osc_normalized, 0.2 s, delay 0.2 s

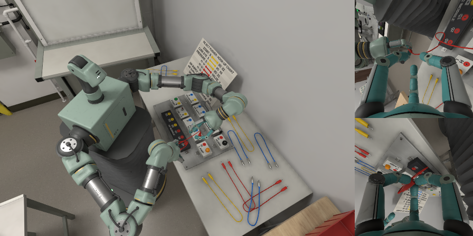R 393 21 152, 7 47 -88, -92 37 12, 9, tips 0 -15 131, 9 6 131, -10 7 131. L 451 113 247, -57 -48 -67, -23 87 -43, 29, tips 0 23 146, 19 -11 147, -19 -11 147. Base. Camera 564 -352 1044, -23 52 -82, 91 41 0

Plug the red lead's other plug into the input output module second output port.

[0.000, -0.003, 0.000, 0.000, 0.000, 0.000, 1.00, 0.000, 0.000, 0.000, 0.000, 0.000, 0.000, 0.000, 0.000, 0.000, -0.024, -0.075, -0.158, -0.011, 0.007, -0.005, 0.59, 0.000, 0.000, 0.000, 0.000, 0.000, 0.000, 0.000, 0.000, 0.000, 0.000, 0.000, 0.000]
